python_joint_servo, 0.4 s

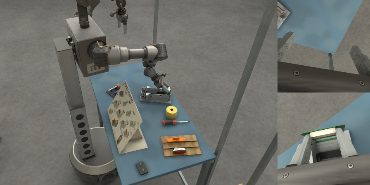R joints 87 9 -136 98 -73 -47 43, 572 -249 954, 61 -36 -71, -52 -85 -1, 47. L joints 136 24 -96 130 -71 40 -160, 360 140 1333, 0 0 -100, 0 100 0, 110. Torso joints 897. Base. Camera -247 -1452 2124, 33 69 -64, 91 -42 0
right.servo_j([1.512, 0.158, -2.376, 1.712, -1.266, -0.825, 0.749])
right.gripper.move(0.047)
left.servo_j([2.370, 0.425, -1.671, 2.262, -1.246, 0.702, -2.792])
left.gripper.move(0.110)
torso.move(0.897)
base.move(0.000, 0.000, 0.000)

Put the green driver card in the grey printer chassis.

right.servo_j([1.486, 0.145, -2.381, 1.670, -1.251, -0.824, 0.726])
right.gripper.move(0.035)
left.servo_j([2.370, 0.425, -1.672, 2.261, -1.246, 0.702, -2.794])
